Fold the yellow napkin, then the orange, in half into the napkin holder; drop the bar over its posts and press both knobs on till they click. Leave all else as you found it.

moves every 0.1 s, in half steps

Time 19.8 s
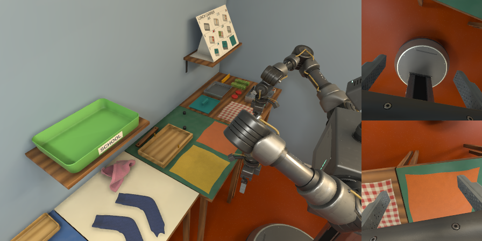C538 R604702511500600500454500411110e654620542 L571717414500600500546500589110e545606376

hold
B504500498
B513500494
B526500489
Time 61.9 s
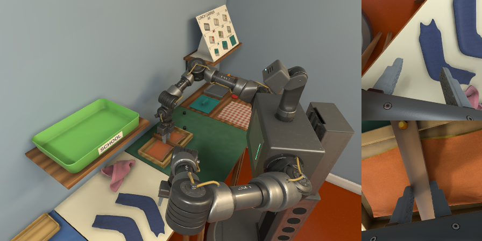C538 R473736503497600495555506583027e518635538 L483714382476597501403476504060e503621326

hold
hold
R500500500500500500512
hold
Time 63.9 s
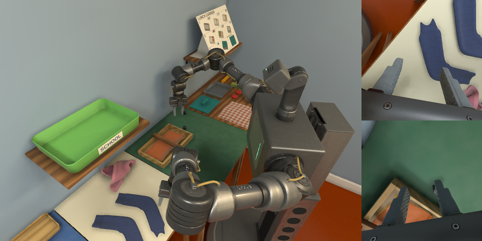C538 R491724557499600498595502530042e547634569 L483713382476597501403476504060e503621326

R537500612503542499500e551504532
R538502610504540498500
R537512607502538497500
R530540592501534498500
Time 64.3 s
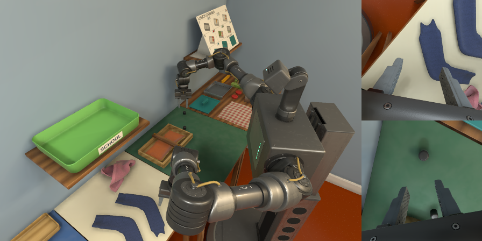C538 R499725579500600499600500502042e556636575 L483713382475597501403475504060e503621326

R521568568501524498500
R511576537503512499500e500548507
R505564512e498542503
R502536501
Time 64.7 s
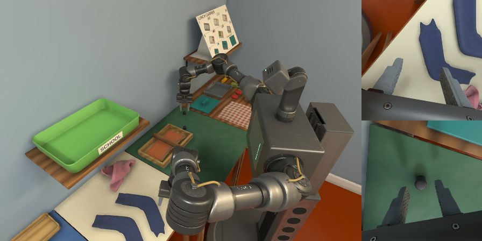C538 R501738585500600500600500494042e556644576 L483714382476597501403476504060e503621326

R501512498
hold
hold
hold
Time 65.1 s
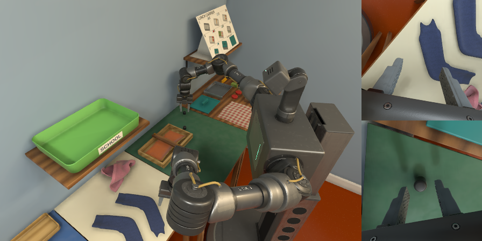C538 R501740585500600500600500494042e556645576 L483713382475597501403475504060e503621326

R497510501
R497522501500502500500
R499528502e496526500
R499526502
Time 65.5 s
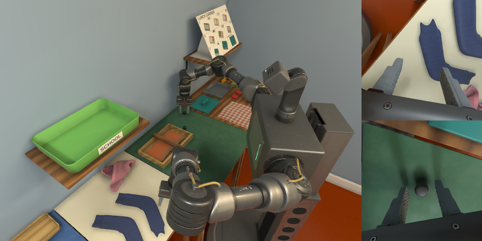C538 R500744586500600500600500493042e555648576 L483714382476597501403476504060e503621326

R500518500
hold
hold
R500500500500500500460
R502500501500500500460
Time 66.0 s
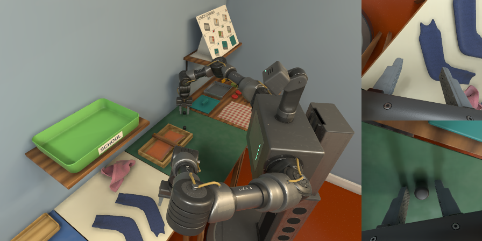C538 R500745585500600500600500493041e555650576 L483713382476597501403476504060e503621326

R502500501498500499460
hold
hold
hold
hold
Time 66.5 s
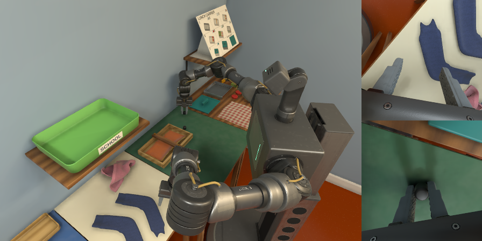C538 R500745586500600499600499493020e555650576 L483714382476597501403476504060e503621326

hold
R497478494
R493452489502500501500
R488422481
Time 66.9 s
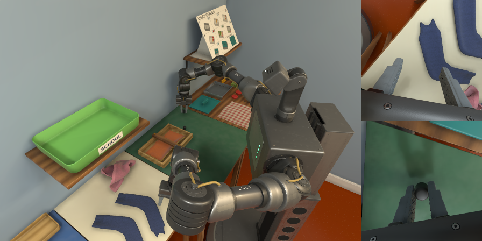C538 R500740584500600500600500493020e555648576 L483714382476597501403476504060e503621326

R484406472
R470412452500498500500
R458432434500498500500
R446458418e450472466
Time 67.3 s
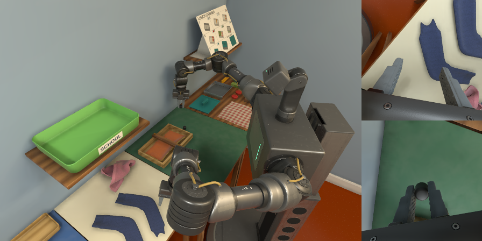C538 R493724574499600500600501494020e553640574 L483713382476597501403475504060e503621326

R439478409e440468456
R437490405e434476450
R438492404e433486447
R440494405e435492444
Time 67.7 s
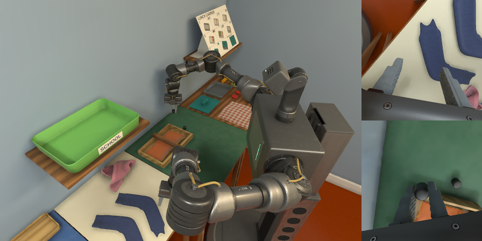C538 R480721555500600500600500494020e540635564 L483713382476597501403476504060e503621326

R439492407e436492439
R439492407
R439492407
R439494407e438492420
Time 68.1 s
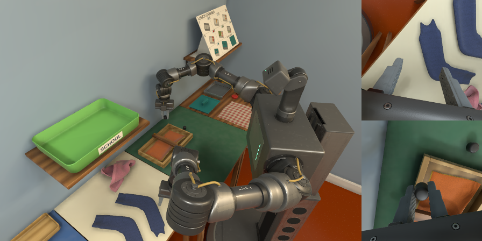C538 R468720536500600500600500494020e527635551 L483714382476597501403476504060e503621326

R439494407e442486413
R444502414e446494413
R449512421e453512422
R459522439
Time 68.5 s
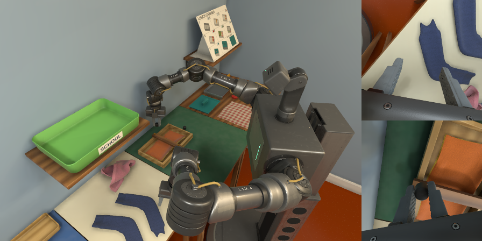C538 R457721519500600500600500494020e516634534 L483713382475597501403475504060e503621326

R471526455
R484518477
hold
R500500500
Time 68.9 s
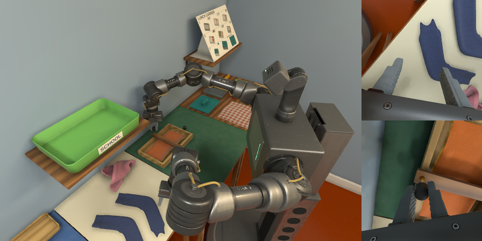C538 R454724515500600500600500494020e512637527 L483714382476597501403476504060e503621326

hold
R500500500
R500506500
R502518501
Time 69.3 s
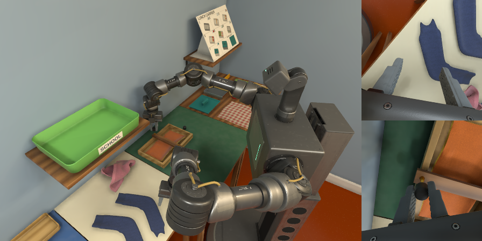C538 R454725515500600500600500494020e512637527 L483714382476597501403476504060e503621326

R503528502
R502532504
R499528502
R500522500
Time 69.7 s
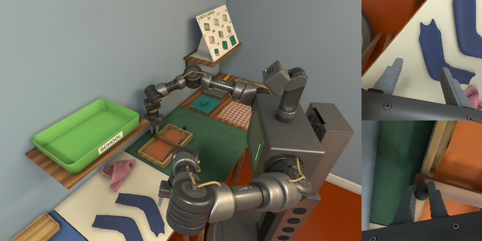C538 R454731515500600500600500494020e512641528 L483714382476597501403476504060e503621326

R501514498
hold
hold
hold
R500502500
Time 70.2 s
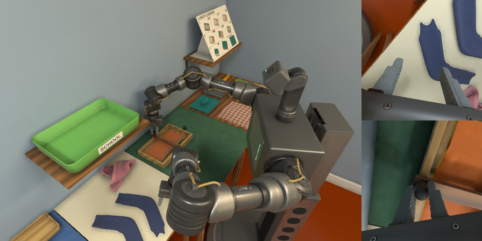C538 R454732515500600500600500494020e512642528 L483714382476597501403476504060e503621326

R500506500
R500510500
R500512500
R500512500
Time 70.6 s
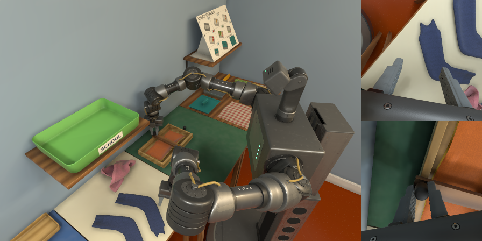C538 R454733515500600500600500494020e511643528 L483713382476597501403475504060e503621326

R500516500
R500522500
R502526501
R502530501
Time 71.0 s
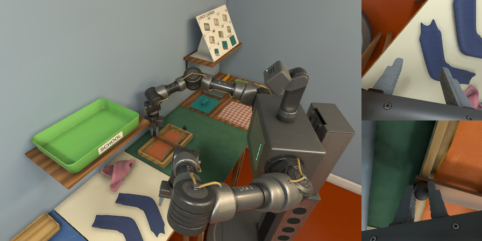C538 R454734515499600500600501494020e511644528 L484713381475597501403475504060e503621326

R502534501
R499504502
hold
hold
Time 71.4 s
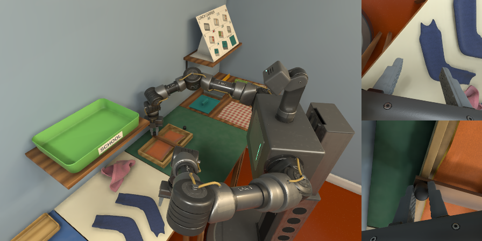C538 R454734515500600500600500494020e511644527 L483714382476597501403476504060e503622326

hold
hold
hold
R502500501
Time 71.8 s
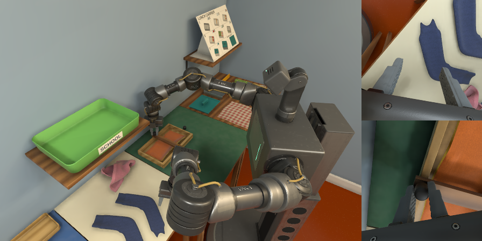C538 R454734515500600500600500494020e511644528 L483713382475597501403475504060e503621326

R502498501
hold
hold
R500498500500500500512
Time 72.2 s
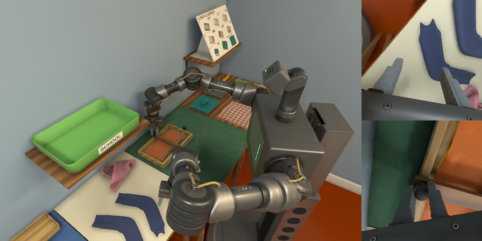C538 R454734515499600500600501494020e512644528 L483714382476597501403476504060e503621326

hold
hold
hold
R500496500
R500478500
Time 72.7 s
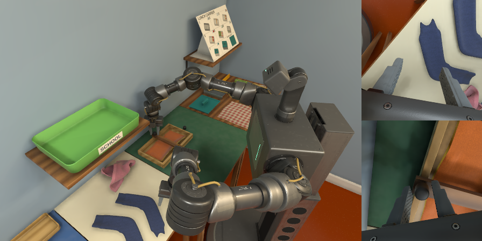C538 R454733515500600500600500494032e512644528 L483714382476597501403476504060e503621326

R505458503
R525442512500496500500
R547442527500494500503
R570462543500490500500
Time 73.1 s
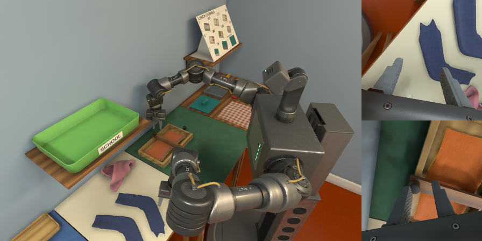C538 R460722518499600500600501497032e516636534 L483714382476597501403476504060e503621326

R584488554500486500505
R591504558499484497500
R592504556499486497500e569488584
R593504554501486498500
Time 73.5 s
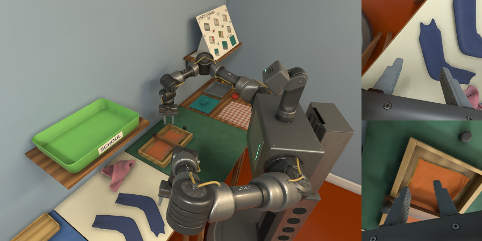C538 R478722530500600500600500507037e529633553 L483713382476597501403476504060e503621326

R593504554500486500504
R592510556498486499500
R587520553498486499500
R570546543501488498500
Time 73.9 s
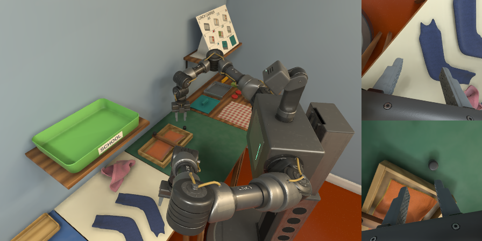C538 R496725540499600500599501517041e544635567 L483713382476597501403476504060e503621326

R547570530501492498500
R524574514e506534510
R509562505
R502534501
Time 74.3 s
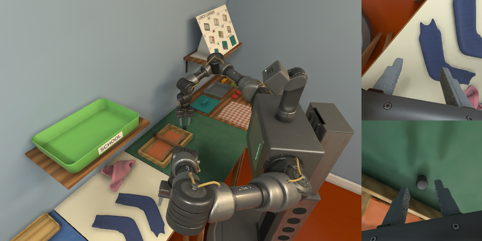C538 R501739543500600500598500519041e548641571 L483714382476597501403476504060e503621326

hold
hold
hold
hold
R498512499
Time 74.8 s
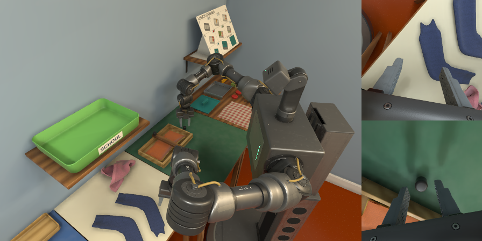C538 R501739543500600500598500519041e547642571 L483713382476597501403476504060e503621326

R498524499
R500532500500498500500
R500530500
R500520500
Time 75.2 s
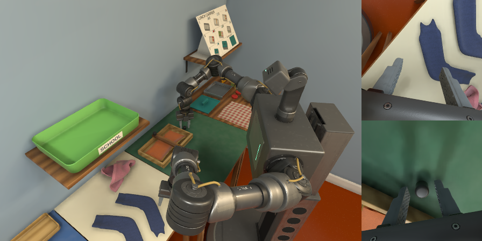C538 R501745543500600500598500520041e546645570 L483714382476597501403476504060e503621326

hold
hold
R501498498500500500460
hold
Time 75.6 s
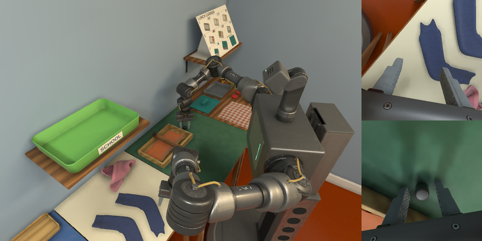C538 R501746543500600500598500520041e546646570 L483713382476597501403476504060e503621326

hold
hold
hold
hold
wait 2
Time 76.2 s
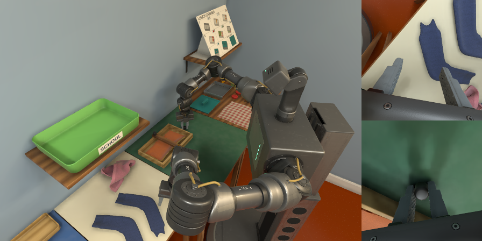C538 R501746543500600500598500520021e546646570 L483714382476597501403476504060e503621326

R499474497500502500500
R498446492500504500500
R497416482499506502500
R497402470500508500500e504444493
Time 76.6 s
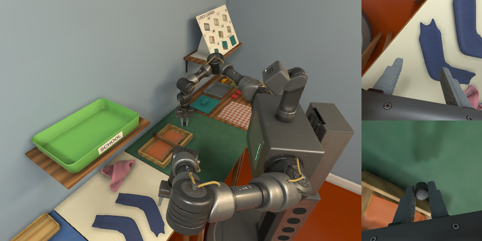C538 R500734541499600500598501517021e547641571 L483714382476597501403476504060e503621326

R491410444500510500500e482444476
R485432415501512498500
R481460394501514498500
R479478386500516500500
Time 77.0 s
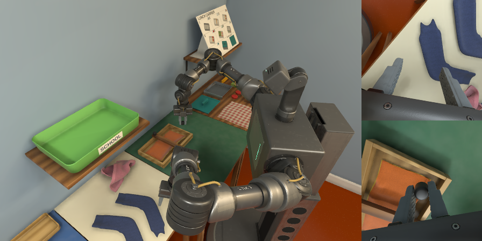C538 R497721524500600501600500508021e541632564 L483714382476597501403476504060e503621326

R480488384498516499500
R481490382497516501500e434474422
R480494387498514499500e438468415
R482502395500512500500e443478416
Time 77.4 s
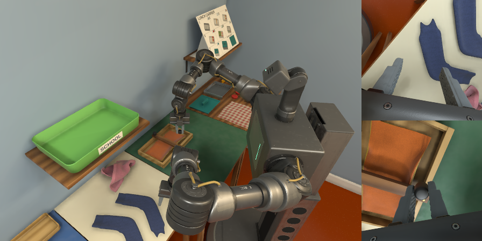C538 R493720501500600500600500498021e527628549 L483714382476597501403475504060e503621326

R485516415500510500500
R490528441
R495522469497504501500
R499510490
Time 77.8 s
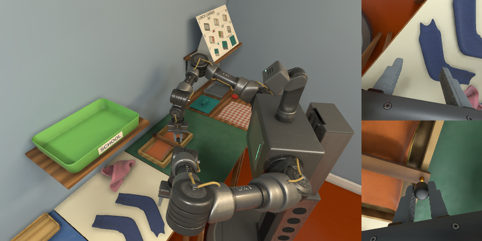C538 R491724490500600500600500493021e520629538 L483714382476597501403476504060e503621326

hold
hold
hold
R500512500
